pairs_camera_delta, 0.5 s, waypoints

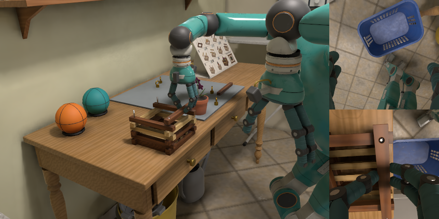R 65 -9 998, 7 92 39, 83 16 -53, 12, tips 0 -15 145, 12 14 147, -12 14 146. L 220 63 586, 5 92 39, -50 -32 81, 126, tips 0 75 145, 12 -74 147, -12 -74 147. Base. Camera 514, -5 -92 -39

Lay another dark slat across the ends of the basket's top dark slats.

R: position x=+0 y=+6 z=+3 grip=-12 thumb thumb_x=+0 thumb_y=+22 thumb_z=-11 index index_x=+0 index_y=-18 index_z=-8 middle middle_x=+0 middle_y=-18 middle_z=-8
